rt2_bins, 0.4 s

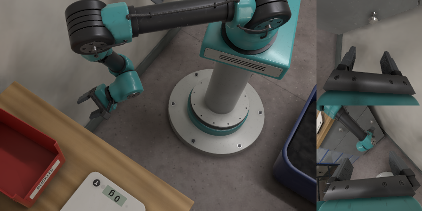R 368 140 862, 30 77 -56, 71 -58 -40, 94. L 493 466 568, 73 47 -49, 65 -26 72, 65. Camera 105 949 1653, 11 -47 -88, -95 -31 4

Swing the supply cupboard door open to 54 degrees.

0 128 128 128 128 128 128 0 147 134 121 114 100 143 79
